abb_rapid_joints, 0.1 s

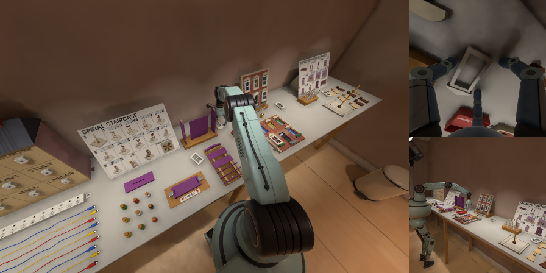R joints 23 71 44 2 60 62, 629 -272 18, 1 0 -100, 6 -100 0, 86, tips 0 -51 147, 44 26 147, -44 25 147. Torso joints 318. Base. Camera 35 173 745, 55 -31 -78, -49 -87 0
MoveAbsJ [23.1,71.2,44.3,2.3,60.3,62.4], vmax, fine, tool0;
g_MoveTo 86.3;
Set_thumb [0.0,-51.3,146.8];
Set_index [44.5,25.8,146.7];
Set_middle [-44.0,25.3,146.5];
Set_torso [318.2];
Set_base [0.0,0.0,0.0];

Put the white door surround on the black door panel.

g_MoveTo 58.6;
Set_thumb [0.0,-43.3,146.8];
Set_index [29.5,16.8,146.7];
Set_middle [-29.0,17.3,146.5];
Set_base [-0.1,-0.2,0.0];
